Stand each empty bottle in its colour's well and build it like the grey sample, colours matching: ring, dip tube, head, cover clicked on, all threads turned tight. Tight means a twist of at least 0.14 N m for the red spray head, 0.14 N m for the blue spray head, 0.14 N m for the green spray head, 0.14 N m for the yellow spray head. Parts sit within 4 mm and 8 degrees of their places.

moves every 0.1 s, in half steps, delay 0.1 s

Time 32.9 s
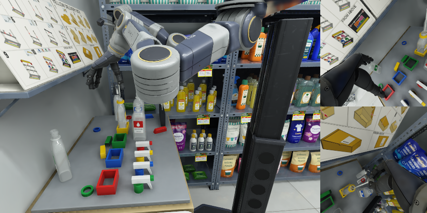C521 R437524494500600501444499583005t516535624i524555625m506556625r490542558l478541553e517509444 L448542412500600500596500474096t515512623i521394624m504394625r487393622l472396602e497516334

R503558503
R505580498
R508596497501500503500e522554494
R507606499e526556496
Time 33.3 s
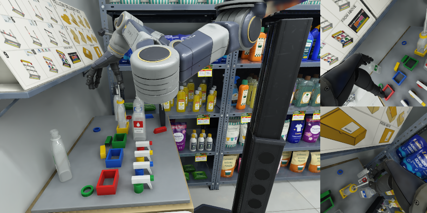C521 R437537494500600501444499583005t516535624i524555625m506556625r490542558l478541553e519517444 L448542412500600500596500474096t515512623i521394624m504394625r487393622l472396602e497516334

R507606499e524556504
R506602501502500501500e523552508
R504594500
R504584500501500503500
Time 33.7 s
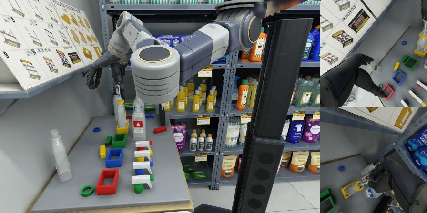C521 R438560494499600502444498583005t516535624i524555625m506556625r490542558l478541553e525529444 L448542412500600500596500474096t515512623i521394624m504394625r487393622l472396602e497516334

R504570500
R504548500
R504526502
R504510502
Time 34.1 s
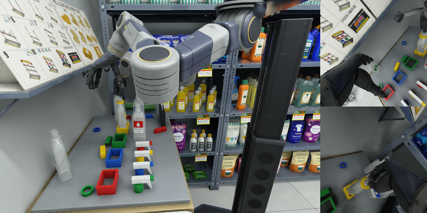C521 R438575494498600502444497583005t516535624i524555625m506556625r490542558l478541553e529536446 L448542412500600500596500474096t515512623i521394624m504394625r487393622l472396602e497516334

R504504502
hold
hold
hold
hold
